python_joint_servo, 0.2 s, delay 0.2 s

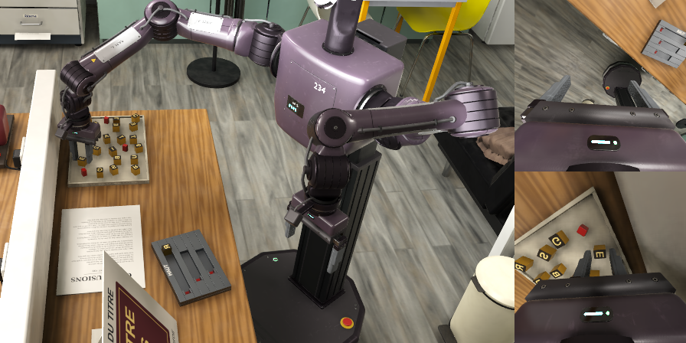R joints 99 56 -125 64 -67 17 -116, 527 -489 854, 0 0 -100, 58 -81 0, 33. L joints 156 45 -147 102 -82 39 127, 457 332 1127, 0 0 -100, 0 -100 0, 110. Torso joints 720. Base. Camera 1175 827 2029, -56 -52 -64, -74 67 10
right.servo_j([1.729, 0.974, -2.180, 1.116, -1.169, 0.288, -2.017])
right.gripper.move(0.033)
left.servo_j([2.730, 0.792, -2.560, 1.777, -1.428, 0.685, 2.216])
left.gripper.move(0.110)
torso.move(0.720)
base.move(0.000, 0.000, 0.000)

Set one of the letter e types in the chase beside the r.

right.servo_j([1.723, 0.973, -2.179, 1.115, -1.163, 0.287, -2.016])
left.servo_j([2.728, 0.793, -2.560, 1.778, -1.427, 0.684, 2.217])
